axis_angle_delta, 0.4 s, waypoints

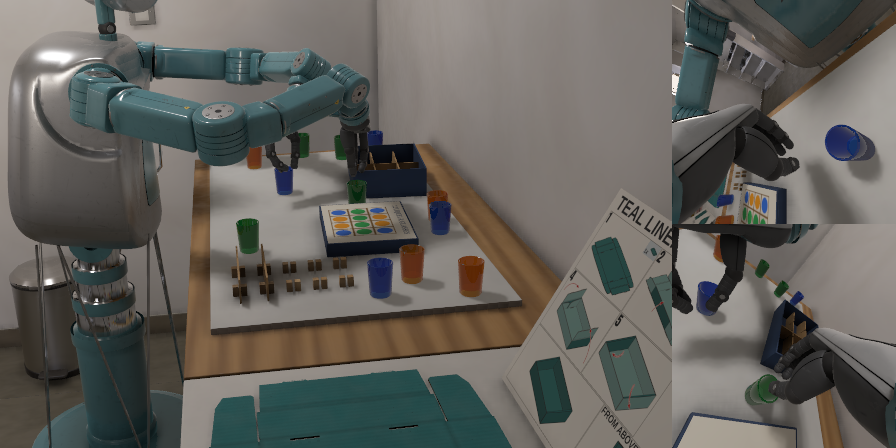R 582 -201 100, 0 0 -100, 39 92 0, 14, tips 15 32 124, 21 61 126, 5 61 125. L 445 -130 98, 15 -26 -95, 87 50 0, 14, tips 15 -32 124, 21 -61 126, 4 -61 125. Base. Camera 317 -1926 613, 12 93 -34, 99 -14 -3

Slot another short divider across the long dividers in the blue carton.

right position: 0.0 0.0 0.0; gripper: 1.4; thumb: 0.0 0.0 0.0; index: 0.0 0.0 0.0; middle: 0.0 0.0 0.0
left position: 0.0 0.0 0.0; rotation: 0.51 -0.79 -0.35 0.2; gripper: 1.4; thumb: 0.0 0.0 0.0; index: 0.0 0.0 0.0; middle: 0.0 0.0 0.0
base: 0.2 -0.6 -0.9
